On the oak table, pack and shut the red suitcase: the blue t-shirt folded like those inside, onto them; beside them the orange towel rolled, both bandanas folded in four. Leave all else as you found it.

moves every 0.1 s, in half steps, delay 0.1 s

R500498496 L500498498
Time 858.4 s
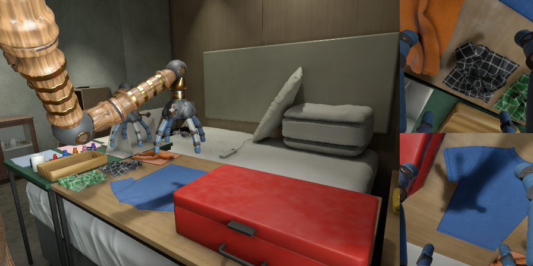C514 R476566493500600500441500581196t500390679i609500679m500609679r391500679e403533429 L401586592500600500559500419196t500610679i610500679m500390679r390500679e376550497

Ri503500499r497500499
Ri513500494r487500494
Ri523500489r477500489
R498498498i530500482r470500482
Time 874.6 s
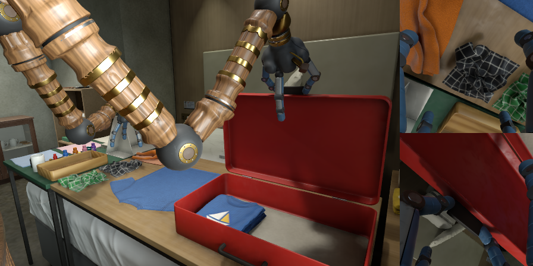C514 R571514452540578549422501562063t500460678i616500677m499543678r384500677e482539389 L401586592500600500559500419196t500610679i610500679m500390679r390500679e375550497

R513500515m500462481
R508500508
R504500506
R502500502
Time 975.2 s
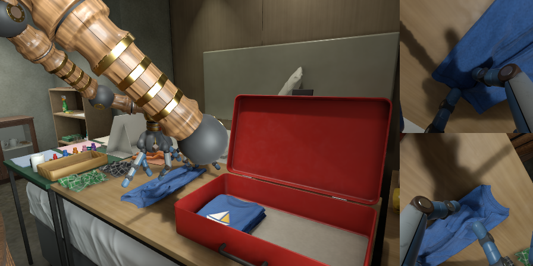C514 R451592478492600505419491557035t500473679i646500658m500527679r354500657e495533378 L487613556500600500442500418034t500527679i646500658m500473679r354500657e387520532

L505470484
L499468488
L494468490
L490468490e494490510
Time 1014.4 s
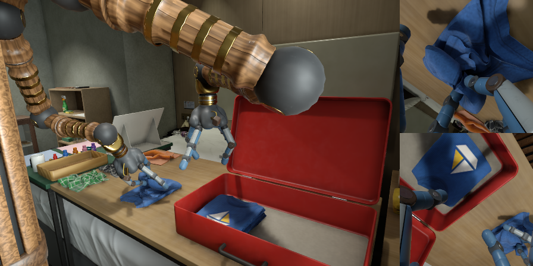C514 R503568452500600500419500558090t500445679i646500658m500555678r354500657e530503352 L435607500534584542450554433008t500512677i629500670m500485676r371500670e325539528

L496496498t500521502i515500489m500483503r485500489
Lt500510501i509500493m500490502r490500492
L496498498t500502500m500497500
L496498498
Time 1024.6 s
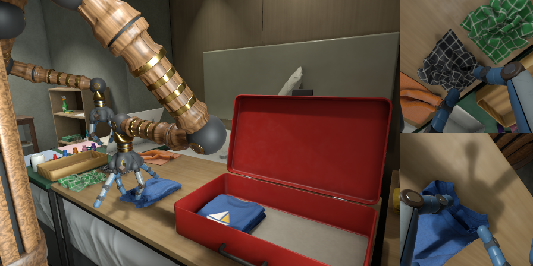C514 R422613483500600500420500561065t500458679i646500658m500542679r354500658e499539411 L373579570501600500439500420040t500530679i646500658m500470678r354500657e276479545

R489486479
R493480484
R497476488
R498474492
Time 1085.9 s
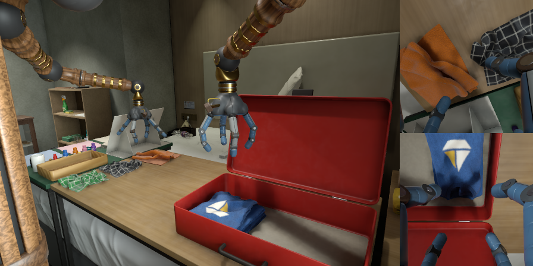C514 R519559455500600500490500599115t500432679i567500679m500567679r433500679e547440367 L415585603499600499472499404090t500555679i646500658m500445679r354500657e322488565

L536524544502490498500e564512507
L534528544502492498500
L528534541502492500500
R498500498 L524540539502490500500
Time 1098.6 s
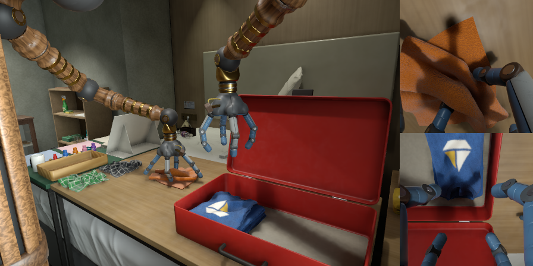C514 R519559455500600500490500599115t500432679i567500679m500567679r433500679e547440367 L462616531500600500476500403047t500534679i638500664m500468679r359500662e365512553

Lt500499500
Lt500499500m500501500
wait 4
L496500500
hold
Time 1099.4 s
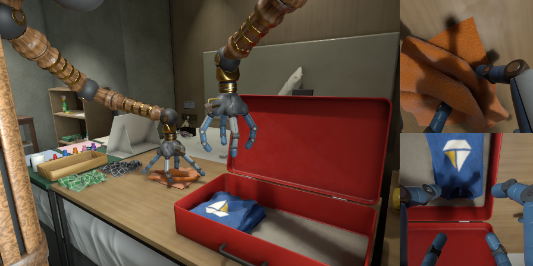C514 R519559455500600500490500599115t500432679i567500679m500567679r433500679e547440367 L462616532500600500476500403050t500535679i646500658m500465679r354500658e365512553

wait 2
Rt500498500i505500501m500503500r494500501
Rt500487502i523500501m500514502r477500501
Rt500475502i547500497m500529502r453500496
Rt500467500i567500480m500531500r438500484
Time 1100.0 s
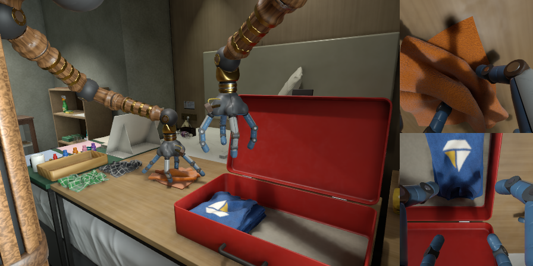C514 R519559455500600500490500599145t500418681i592500681m500582681r408500680e547440367 L462616532500600500476500403050t500535679i646500658m500465679r354500658e365512553

Rt500476498i545500484m500528497r453500483
Rt500486498i524500486r475500486
Rt500491498i512500491r488500491
Ri509500493r491500493
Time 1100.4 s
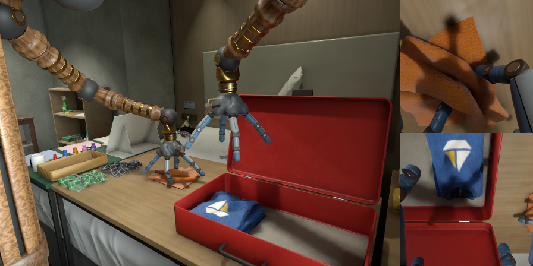C514 R519559455500600500490500599196t500391679i641500662m500609679r361500662e547440367 L462616532500600500476500403050t500535679i646500658m500465679r354500658e365512553

Rt500499499m500501500
Rt500503500m500499500
R490498500t500509500m500493500 L496492500
R482500501t500513500m500487500 L496482502
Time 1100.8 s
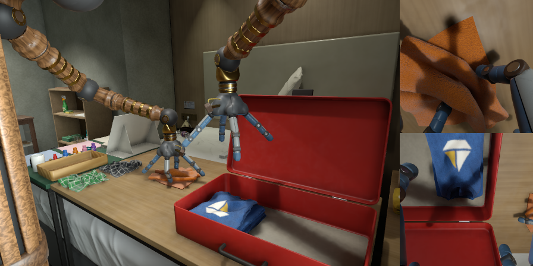C514 R518559455500600500490500599194t500393679i646500657m500607679r354500658e547440367 L461616531500600500476500403050t500535679i646500658m500465679r354500658e364512553

R468500507t500511500m500488500 L498468502
R454502510t500508500m500488500 L498454500
R443504513t500505500m500488500 L498448500e503476514
R437504517498500498500t500505500m500488500 L496450500e505474514
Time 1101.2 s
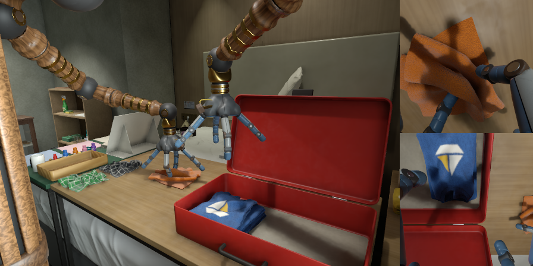C514 R509560457500600500490500599164t500407679i646500657m500590679r354500658e547443372 L461607532500600500476500403050t500535679i646500658m500465679r354500658e363509556

R435506523t500506500m500488500 L498458500500502502500
R437506529500498500500t500508500m500488500e503524562 L498468502
R442508535500494500500t500508500m500488500e503522564 L494474506500502500500
R444508541500492500500t500508500m500488500e501522570 L487476511500506500500
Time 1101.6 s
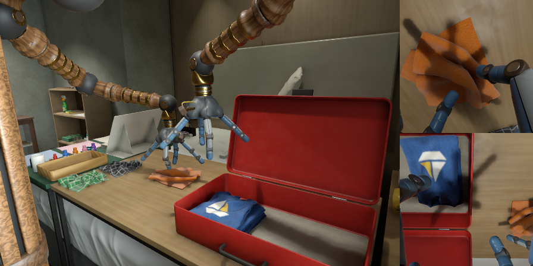C514 R497562463501600499488501599140t500416679i646500657m500575679r354500658e548448385 L461600532500600500474500403050t500535679i646500658m500465679r354500658e363505558

R446508544500490500500t500508500m500488500e497522576 L481480523500508500500
R448510544500488500500t500509500m500488500e495522572 L472484533500508500500
R450510546502488500500t500509500m500488500e491524570 L466484544500508500500
R452512546502488500500t500509500m500488500e489524568 L460486552500508500500
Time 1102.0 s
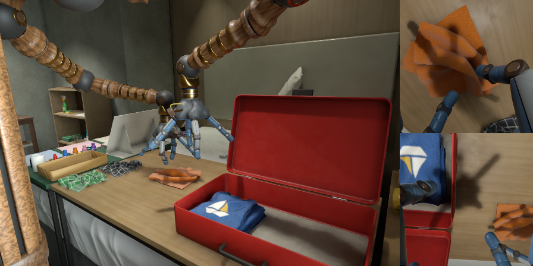C514 R486565473501600500480501598114t500427679i646500657m500560679r354500658e547452401 L456596539500600501468501405050t500535679i646500658m500465679r354500658e356501561

R454510546500486500500t500511500m500488500e485518573 L457486556498508500500
R458510546500482500500t500512500m500488500 L455488556498508500500
R466510544500478500500t500512500m500488500 L457490558500508500500
R474508541502474500500t500512500m500488500 L459490554500508502500e467480511
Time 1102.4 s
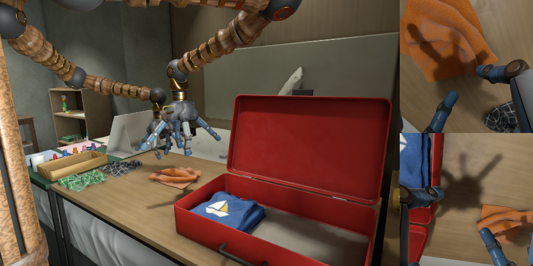C514 R477567484501600499467501594085t500442679i646500657m500546679r354500658e543456416 L447593552501600500462500407050t500535679i646500658m500465679r354500658e346497564

R480506537502472500500t500512500m500489500 L464492548500510502500e473476511
R486506535502472500500t500512500m500494500 L468490543502512500500
R490506536500472500500t500512500m500496500 L474492539502514500500
R492506536500472500500t500512500 L476492539500518500500
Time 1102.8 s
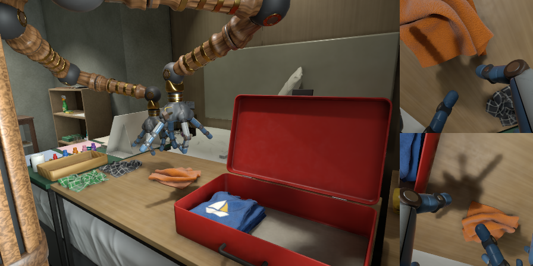C514 R473569492501600499447501585059t500457679i646500657m500536679r354500658e540456425 L439592562500600500454500411050t500535679i646500658m500465679r354500658e339492565

R496504536502472500500t500505498i499500501m500490496r502500502 L480492539500520500500
R500504534502472500500t500502500i500501500m500499500r500500499e487498529 L484494539500520500500
R501504532500472500500t500502500i500501500e487498529 L486494539500520500500
R503504532500472500500t500502501i500500499m500504502e487502527 L488492540502518500500
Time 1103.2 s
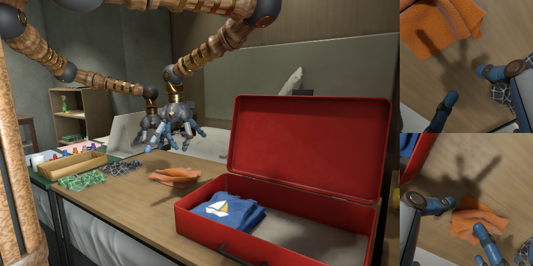C514 R473570500501600499430501571049t500464679i646500658m500532678r357500660e537456432 L436591572500600500440500420050t500535679i646500658m500465679r354500658e336489566

R501504524502480500500r495500496e489500522 L491494528502514500500
Ri501499499r495500496
Ri505500496m500501500 L500496500
Ri505500496r498500498
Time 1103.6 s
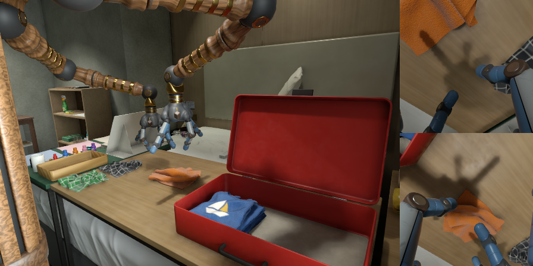C514 R473571504501600500424501564050t500465679i644500660m500534679r355500658e536455434 L434590576500600500435500424050t500535679i646500658m500465679r354500658e335487567

R500498496i502500498
hold
Ri501500499 L500500496
L502500494
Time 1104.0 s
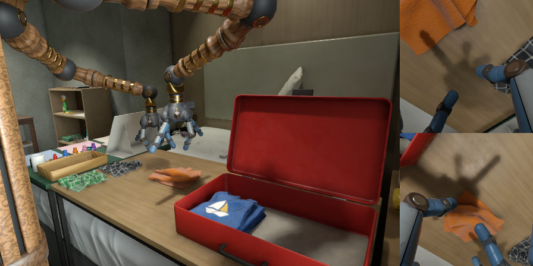C514 R473571504501600500424500565050t500465679i644500660m500535679r354500658e536455434 L435590576500600500436500424050t500535679i646500658m500465679r354500658e335487567

hold
hold
R500500500500498500500 L500496500500502500500
R501502512500488500500 L497496516500508500500
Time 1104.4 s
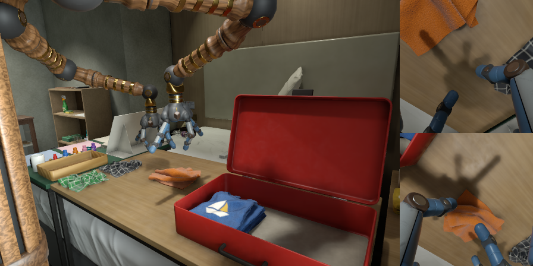C514 R473571504501600500423501564050t500465679i644500659m500535679r354500658e536455434 L435590576500600500435500424050t500535679i646500658m500465679r354500658e335487567

R501504524500476500500 L495496532500516500500
R503504530500472500500 L494496538500518500500
R505504530500472500500 L495496532500516500500e514488507
R505504530500472500500 L497498522500512500500
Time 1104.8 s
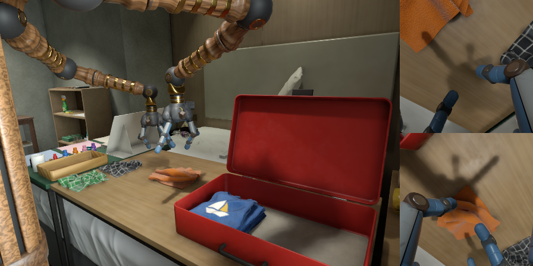C514 R474572511501600499412501548050t500465679i644500659m500535679r354500658e533456438 L434590583500600500426500432050t500535679i646500658m500465679r354500658e336485568

R505504528502472500500 L500496510
R507504528502472500500e487502521 L500496502502502500500
R509504528502472500500e487498521
R509502528502472500500
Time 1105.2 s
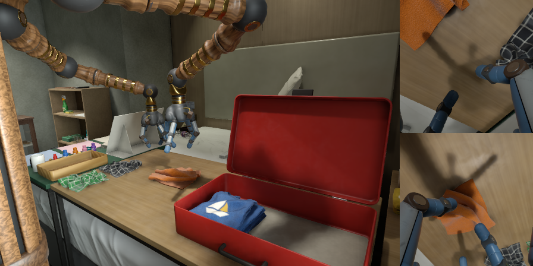C514 R475573518500600500404500527050t500465679i644500659m500535679r354500658e531456443 L434590585500600500424500435050t500535679i646500658m500465679r354500658e336484568

R511504529500472500500
R511504529500472500500
R513504529502472500500 L500498496
R515504529502472500500
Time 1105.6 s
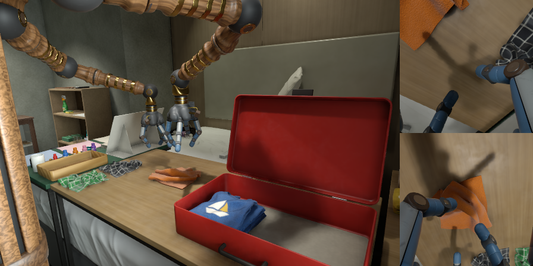C514 R478575525500600500400500506050t500465679i644500659m500535679r354500658e529458446 L434590585500600500424500435050t500535679i646500658m500465679r354500658e336484568

R515506529502472498500
R515506529502474498500e483508523
R515506531500474500500e485508519
R517506531500472500500e485516517
